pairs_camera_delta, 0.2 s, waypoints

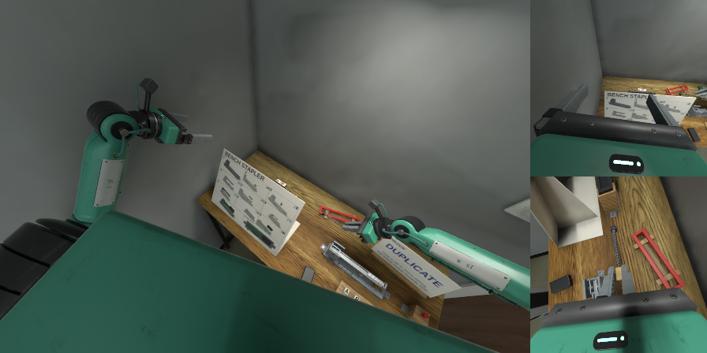R 329 200 735, -51 19 84, 66 -53 52, 12. L -213 -150 566, 53 -16 83, 73 60 -34, 110. Base. Camera 835, 0 -60 -80

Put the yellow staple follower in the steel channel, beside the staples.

R: position x=+17 y=+35 z=-34 rotation rx=+1.0 ry=+0.2 rz=-1.3 grip=-12 | L: position x=+0 y=+0 z=+0 | base forward=+0 left=+0 turn_left=+0.0
